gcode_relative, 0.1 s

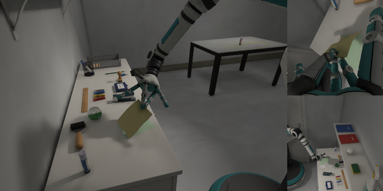R 632 242 905, -15 75 -64, 12 -63 -77, 0, tips 0 -9 151, 110 -36 132, 6 6 151, -5 4 150, -108 -35 134. Camera 284 778 1309, 47 -74 -48, -85 -52 -3

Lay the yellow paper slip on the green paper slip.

G91 G1 X1.3 Y-4.7 Z-13.2
